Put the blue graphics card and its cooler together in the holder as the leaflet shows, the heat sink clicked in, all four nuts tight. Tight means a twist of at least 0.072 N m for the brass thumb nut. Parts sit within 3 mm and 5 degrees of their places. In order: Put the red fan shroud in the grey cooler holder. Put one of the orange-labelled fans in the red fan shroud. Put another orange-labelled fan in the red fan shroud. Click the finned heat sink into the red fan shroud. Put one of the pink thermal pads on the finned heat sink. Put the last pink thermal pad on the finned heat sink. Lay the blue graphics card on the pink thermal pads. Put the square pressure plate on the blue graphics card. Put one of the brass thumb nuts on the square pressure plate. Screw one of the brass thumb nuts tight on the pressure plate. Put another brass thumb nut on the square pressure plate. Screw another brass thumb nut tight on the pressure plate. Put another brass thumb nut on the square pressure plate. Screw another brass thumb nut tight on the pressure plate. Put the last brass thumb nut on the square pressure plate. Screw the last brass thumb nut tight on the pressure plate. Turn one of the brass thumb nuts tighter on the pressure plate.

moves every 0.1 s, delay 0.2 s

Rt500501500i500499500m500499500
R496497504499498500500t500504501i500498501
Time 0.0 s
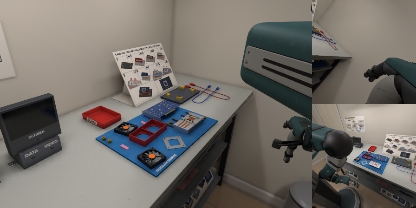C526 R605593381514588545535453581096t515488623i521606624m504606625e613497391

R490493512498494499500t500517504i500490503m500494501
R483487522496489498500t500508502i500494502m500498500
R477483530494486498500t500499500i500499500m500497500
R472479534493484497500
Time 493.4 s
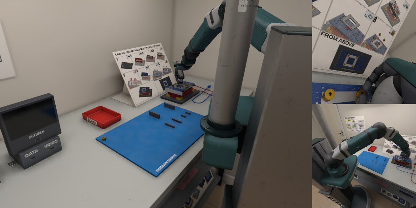C526 R536603539500600500474500597004t518534605i518560608m506545570e567503440

R503499501t490501500i510498499
Rt491502500i509496500
Rt495503500i504495499
Rt501506499i499493499
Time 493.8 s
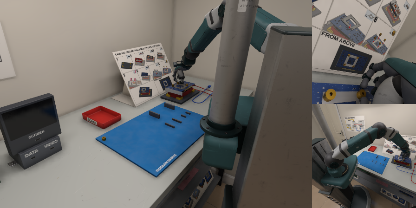C526 R536604539500600500474500597005t511533605i526562608m506545571e567503440

Rt504507499i495492498
Rt505506499
Rt504504499
Rt505503498i496496497
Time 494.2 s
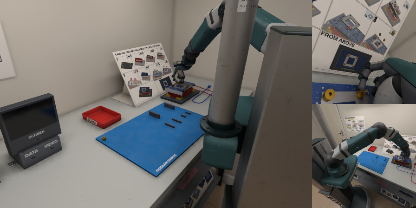C526 R537603539500600500474500597000t510538605i527556608m506545571e567503440

Rt506503498
Rt507503498i496496497
Rt507503498i496496498
R499501498t508503498
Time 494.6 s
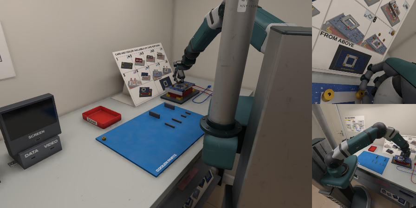C526 R537603539500600500474500597000t511537606i524557608m506545571e567503440

Ri497496498
Rt509504498
R498501498t507503498
Rt507501499i500499499
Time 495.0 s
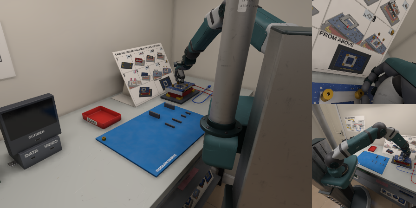C526 R537603539500600500474500597000t512536606i519557608m506545571e567503440

Rt507497499i500504500
Rt507496500i499506500
hold
Rt501498500
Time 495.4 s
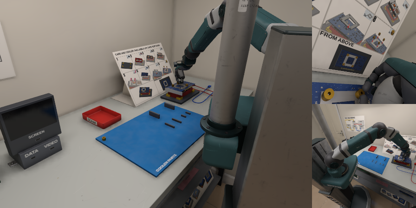C526 R536603539499600500474500597003t517534605i519559607m506545571e567503440

R503499501t499499500i500501500
Ri501500500
Rt500500501i500501500
Rt499499501m500500502
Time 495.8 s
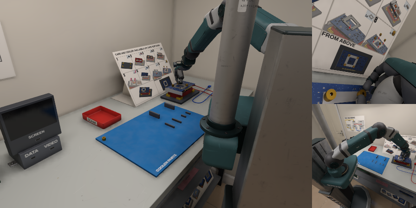C526 R536603539500600500474500597007t519532605i518563608m506545571e567503440

Rt499498501m500499503
Rt499501500i500498500
Rt499505500i500495500
hold
Ri501495500
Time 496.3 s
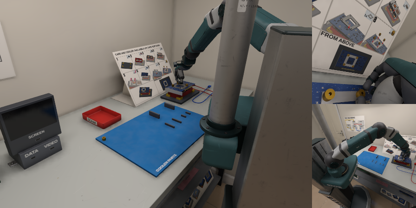C526 R537603539500600500474500597007t518531606i518563608m506544574e567503440

Rt500497500i501495500
Rt500497500i500499500
Rt500500498i500498498m500500499
R500501499t500502499i500498498m500500497
Rt501504499i501496498
Rm500500497
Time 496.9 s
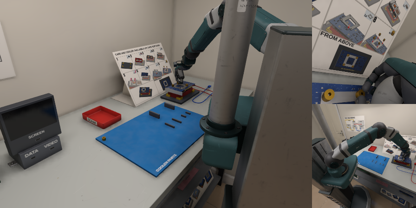C526 R537603539500600500474500597003t517533606i518558608m506544574e567503440

Rm500500497
Rt500502499m500500497
Rm500500497
Rm500500497
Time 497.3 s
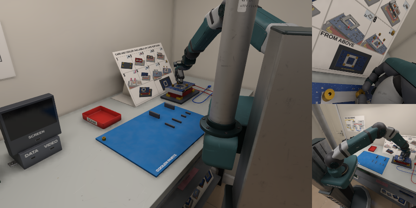C526 R537603539500600500474500597002t518534606i519558608m506544570e567503440

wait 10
Rt500503499m500501498
hold
hold
Ri501497498m500500501
Rt500499500i500503500m500499503
Rt500498500i501505500m500499504
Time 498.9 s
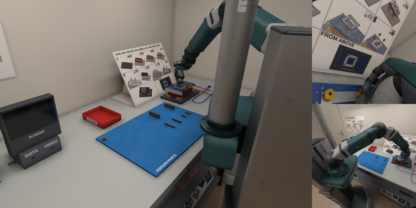C526 R537603539500600500474500597002t517535606i519558608m506545564e567503440

Rt497498500i503504500
Rt493499500i506501500m500500503
Rt490501500i508497500
Rt492502500i507496500
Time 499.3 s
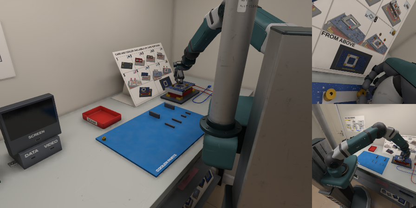C526 R536604539500600500474500597005t516533605i521562608m506544568e567503440

Rt497503500i503495500m500500502
Rt502506499i498494499
Rt505508499i495492498
Rt506506499
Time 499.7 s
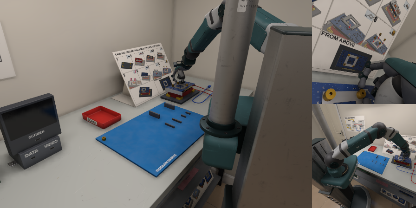C526 R537604539500600500474500597001t507535605i528558608m506544571e567503440

Ri497495498
Rt505503498
Rt506503498i496496497m500501501
Rt507503498
Rt508503498i495496497
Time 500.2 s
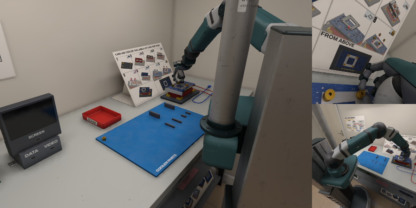C526 R537603539500600500474500597000t510538606i526556609m506544571e567503440

Ri496496497
Rt508503497
Ri498496497
R498500498t507498500i499501500
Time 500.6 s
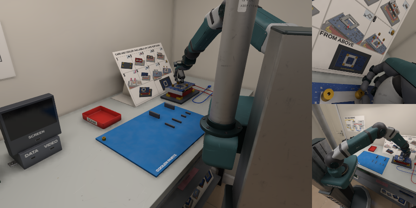C526 R537603539500600500474500597000t512537606i521557608m506545572e567503440

Rt507497500i499504500
Rt506496500i499506500
Rt501497500i501504500
Rt494499500i505501500
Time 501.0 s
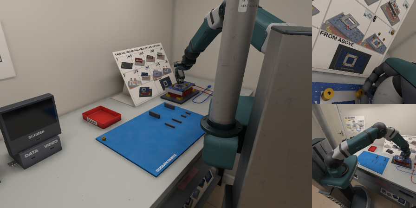C526 R537603539499600500474500597002t516535605i519559608m506545572e567503440

R503500501t490501500i509498500
Rt490502500i509496500
Rt494503500i505496500
Rt499505500i500494499
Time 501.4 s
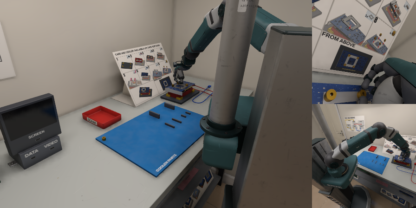C526 R536604539500600500474500597006t513533605i523562608m506545572e567503440

Rt504507499i496493498
Rt505507499i495493498
Rt505504499
hold
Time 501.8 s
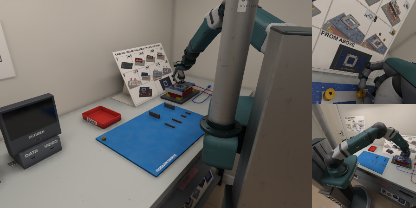C526 R537604539500600500474500597000t509538605i527556607m506545572e567503440

Rt506503498i497496497
Rt506503498
Rt507503498i496496497
R499501499t507503497i496496497
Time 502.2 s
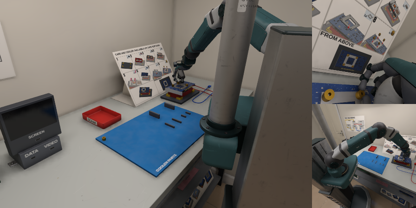C526 R537603539500600500474500597000t510538606i525556608m506545572e567503440

Rt508503498
R498500498t508503498i498496498
R498500498
Rt506501499i499498499
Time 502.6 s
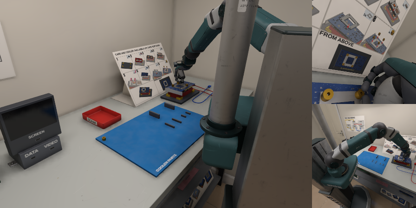C526 R537603539500600500474500597000t511537605i520557607m506545572e567503441

Rt506498499i499503500
Rt507496500i499506501
Rt506496500
Ri500503500
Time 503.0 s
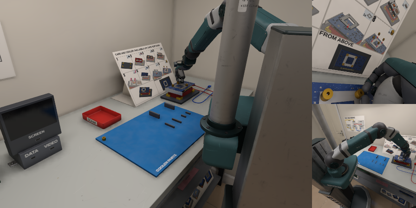C526 R537603539500600500475500597000t513536605i518558607m506545572e567503440

R503500501t500499500i501501500
Rt499500500
Rt500499500i499500500
Rt499499501i499501500m500499501
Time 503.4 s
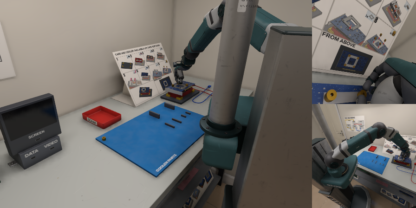C526 R536604539500600500474500597007t519532605i518563608m506545572e567503440

Rt499498501m500499502
hold
R500500500
R499501500500499500500
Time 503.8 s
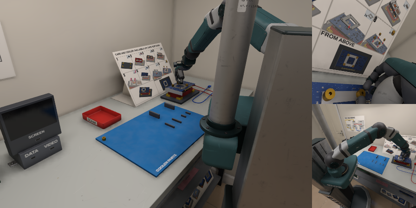C526 R537604539500600500474500597008t518531606i518563608m506544574e567503440

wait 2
R500500500500500500500
hold
R499500500
Rt500505500i500495500
hold
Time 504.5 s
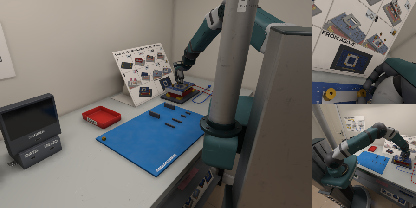C526 R536604539500600500474500596009t517530606i518564608m506544574e567504441

Ri500495500
Rt501498500i501495500
Rt500497500i500497500
Rt500500499i500498498m500500499
Rt500503498i500497497m500500497
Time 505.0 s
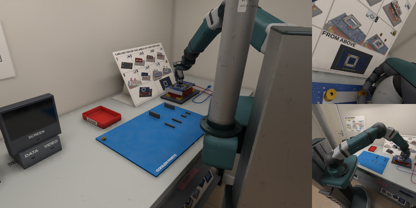C526 R536604539500600500474500596004t518532607i518558609m506544574e567504441

Rt500502499i500499498
R501499500i500498499m500500497
Rm500500497
Rm500500497
Rt500501500
hold
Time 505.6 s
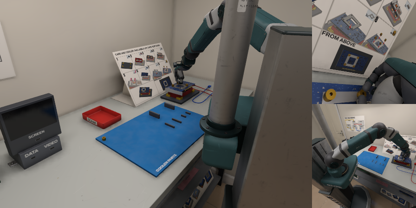C526 R536604539500600500474500596003t518533606i518558608m506544570e567504441

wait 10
Rt500503499m500500501
Rt500499500i500504500m500500502
Rt500498500i501505500m500500503
Rt496498500i504504500m500500503
Rt492500500i507500500m500500503
Rt490501500i509497500
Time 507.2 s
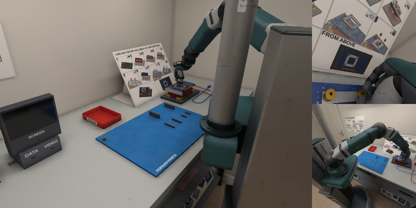C526 R536604539500600500474500596005t518533606i519561608m506544570e567504441

Rt492502500i506496500m500501502
Rt498504500i502495500
Rt503506499i498493498m500500502
Rt505508498i495492497
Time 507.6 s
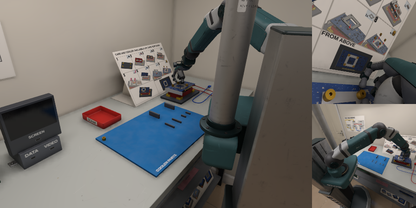C526 R536604539500600500474500596004t508533606i528560608m506544573e567504441

Rt505505499i496494498m500500501
hold
R500501500t506503498i497496497
R501501500i496496497
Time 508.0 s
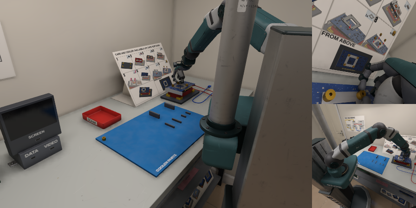C526 R536604539500600500474500596000t509537606i526555608m506544575e567504441

Rt507503498m500500501
R499501499t508503498i496496498
Rt508503498i497496498
Rt508503498i497496498
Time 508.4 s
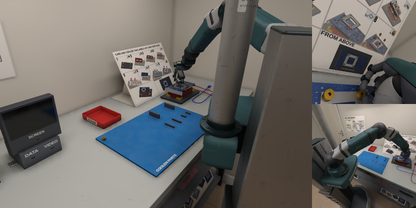C526 R537604539500600500474500596000t511536606i523556608m506544575e567504441

Rt509504498
Rt507498500i498502500
R498500498t507496500i499505500
Rt506496500i499506500
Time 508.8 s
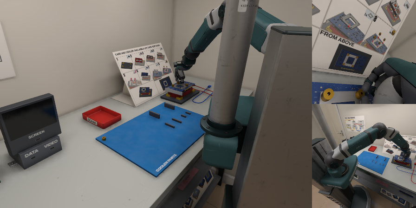C526 R537604539500600500474500597000t512536606i519556608m506544576e567504441

Rt500497500i501504500
Rt494499500i506501500
R503500501t490501500i509498500
Rt490503500i509496500
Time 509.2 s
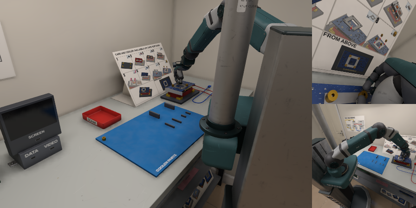C526 R536604539500600500473500596007t518531606i518562608m506544576e567504440

Rt494503500i504495499
Rt500506500i499494499
Rt504507499i496492498
Rt506506499i496494498
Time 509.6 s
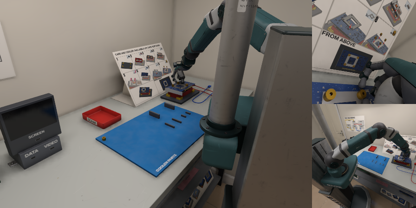C526 R536604539500600500474500596003t507533606i528559608m506544576e567504441

hold
Rt505503499
Rt506503498i497496497
Rt506502498i496496497
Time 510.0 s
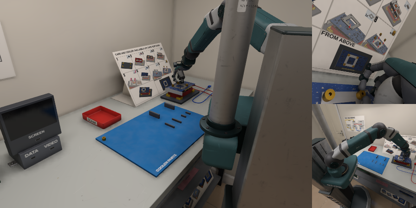C526 R537604539500600500474500596000t509537606i526555608m506544576e567504441

Rt507502498i495496497
R498500499t508502498
Rt508503498i497496498
R498500498
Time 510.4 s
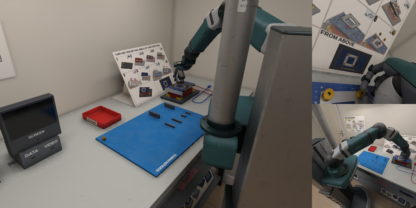C526 R537604539500600500474500597000t511536606i522556608m506544576e567504441

R498500498t507498500i499502500
Rt507497500i500504500
R497500498t506496500i499506500
Rt502497500i500504500
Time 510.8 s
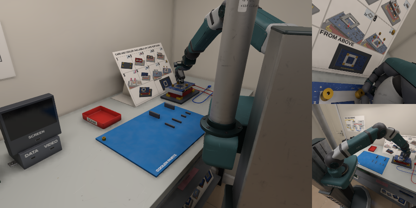C526 R537604539500600500474500597000t513535606i519556607m506544576e567504441

R501500501t496498500i504502500
R503500501t491500500i508499500
Rt489502500i510496500
Rt492503500i506496500
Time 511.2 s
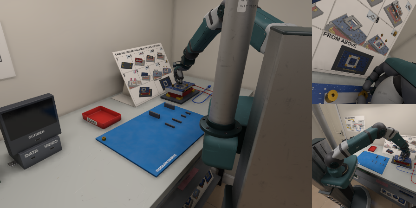C526 R536604539500600500473500596007t518531606i519562608m506544576e567504440

Rt498505500i501495499
Rt503507499i496493498
Rt505508499i495492498
Rt505504499i497495499
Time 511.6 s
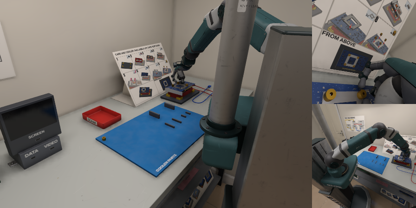C526 R536604539500600500474500596002t507534606i528558607m506544576e567504441

Rt505503499i497496498
Rt506503498
Rt506503498i496496497
Rt507503498
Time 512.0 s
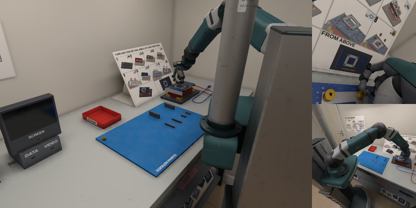C526 R536604539500600500474500596000t509537606i525555608m506544576e567504441

R499500499t507503498i496496497
Rt508503498
Rt508503498
Ri499496498
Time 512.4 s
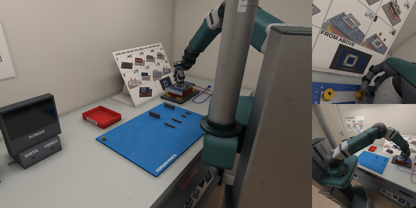C526 R537604539500600500474500596000t511536606i522556608m506544576e567504441

R498500498t507497500i499503500
Rt507496500i499506500
Rt506496500
Rt499498500i502503500
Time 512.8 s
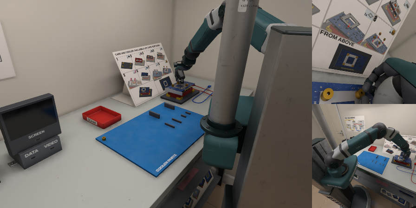C526 R537604539500600500474500597000t513535606i519557608m506544576e567504441

Rt493500500i507500500
R502500501t489501500i509497500
Rt491502500i508496500
Rt496503500i503495500
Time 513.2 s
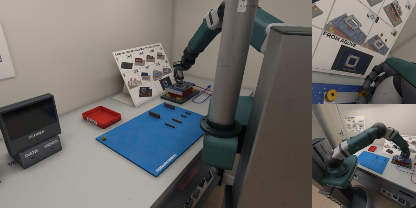C526 R536604539500600500473500596007t516531606i521562608m506544576e567504440

Rt501506500i498494499
Rt504508499i495492498
Rt505506499
hold
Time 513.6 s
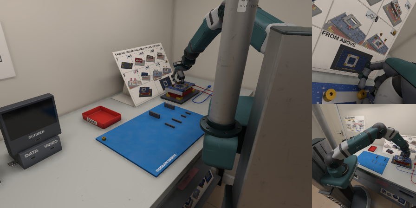C526 R536604539500600500474500596001t508535606i528557608m506544576e567504441

Rt505503498i497496497
Rt505503498
Ri497496497
Rt506503498i497496497
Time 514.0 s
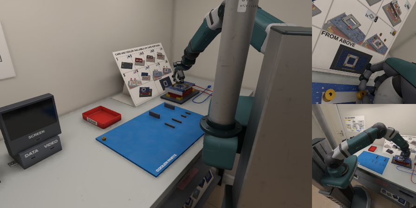C526 R536604539500600500474500596000t510537606i525556608m506544576e567504441

R500500499t506503498
Rt506503498
Rt506503498
Rt503498500i499501500
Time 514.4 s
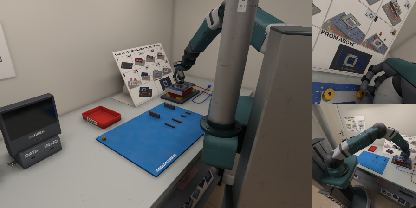C526 R537604539500600500474500596000t511536606i523556608m506544576e567504441

R499499499t503497500i500504500
Rt502496500i501505500
Rt500497500i502504500
R500500500t497499500i504501500
R501500500t495501500i505498500
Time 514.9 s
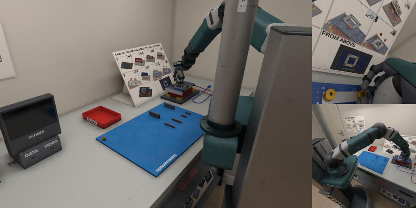C526 R536604539500600500474500596004t513533606i522560608m506544576e567504441

Rt494502500
Rt496502500i502497499
Rt501504500i499495499
Rt504507499i496493498
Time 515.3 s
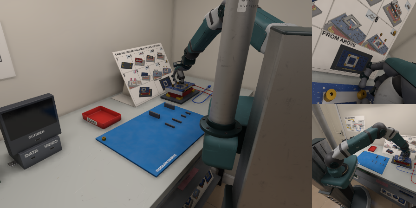C526 R536604539500600500474500596004t508533606i528560608m506544576e567504441

Rt506508498i496493498
Rt505504499
hold
Ri497496498
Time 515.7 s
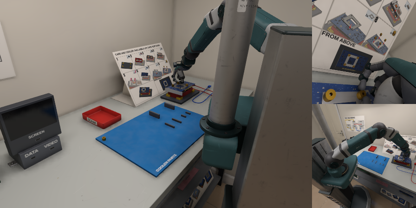C526 R536604539500600500474500596000t509537606i526555608m506544576e567504441

hold
Rt505503498
Ri497496497
hold
hold
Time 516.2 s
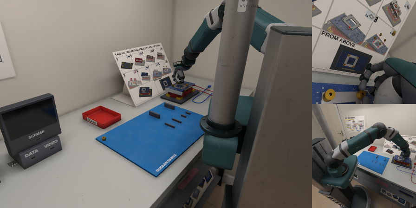C526 R536604539500600500474500596000t510537606i525556608m506544576e567504441

hold
Rt501498500i501502500
R499500499t500497500i503504500
hold
Rt498498500
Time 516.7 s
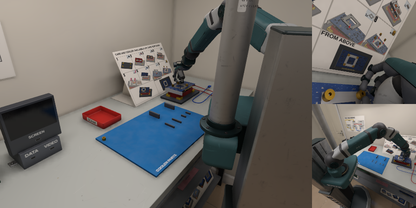C526 R537604539500600500474500596000t510536606i524556608m506544576e567504441

Rt497499500i502500500
R502500501t497500500i503499500
Rt498501500i502498500
R501500500t500503500i499496499
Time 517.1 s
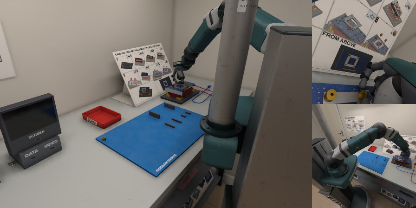C526 R536604539500600500474500596004t509533606i527560608m506544576e567504441

Rt503506499i496494498
Rt505507499i495493498
Rt505505499
hold
